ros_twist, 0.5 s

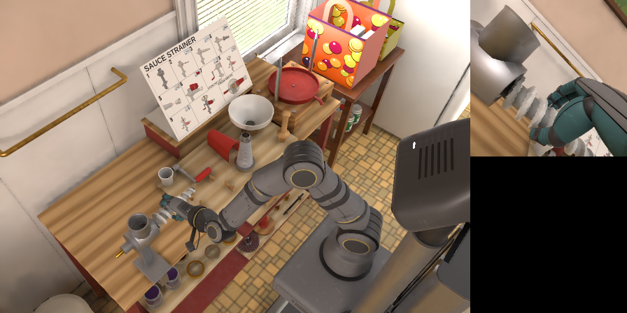R 533 241 173, 57 6 -82, 82 2 58, 35, tips 12 15 104, 17 64 105, 3 62 105. Base. Camera -33 582 1220, 42 -47 -78, -74 -67 1

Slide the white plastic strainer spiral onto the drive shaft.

twist: {linear: {x: 0.001, y: 0.038, z: 0.000}, angular: {x: 0.00, y: 0.00, z: 0.01}}
gripper: {position: 0.021}
thumb: {thumb_x: 0.000, thumb_y: 0.000, thumb_z: 0.000}
index: {index_x: 0.000, index_y: 0.000, index_z: 0.000}
middle: {middle_x: 0.000, middle_y: 0.000, middle_z: 0.000}
cmd_vel: {linear: {x: 0.000, y: 0.000}, angular: {z: 0.000}}
